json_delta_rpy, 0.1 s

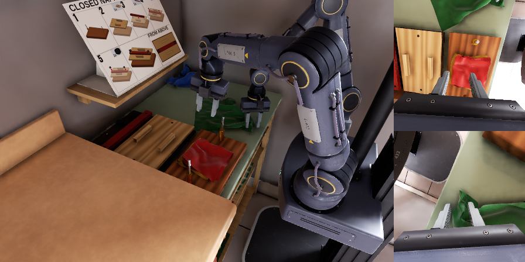R 346 -118 24, -4 4 -100, 86 51 -2, 36. L 458 120 201, 10 -5 -99, -100 0 -10, 43. Base. Camera 161 797 680, 35 -71 -61, -89 -45 1

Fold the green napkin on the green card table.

{"right": {"position": {"x": 0.3, "y": -0.5, "z": 11.9}}}
